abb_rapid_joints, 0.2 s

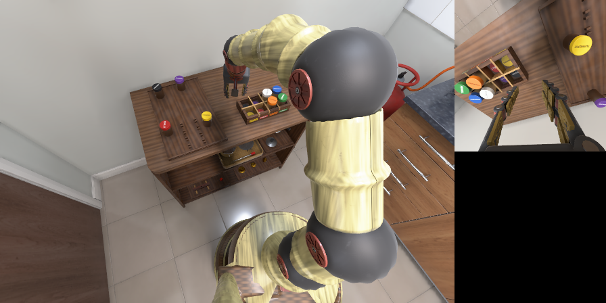R joints -15 7 30 88 -12 36 27, 672 142 907, 35 -3 -94, 6 100 -1, 56. Torso joints 63. Camera 41 192 1535, 47 -1 -88, -2 -100 0
MoveAbsJ [-15.4,7.3,29.5,87.6,-11.9,36.4,26.9], vmax, fine, tool0;
g_MoveTo 55.8;
Set_torso [62.9];

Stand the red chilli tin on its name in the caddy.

MoveAbsJ [-19.6,6.5,29.7,88.8,-8.9,35.2,20.5], vmax, fine, tool0;
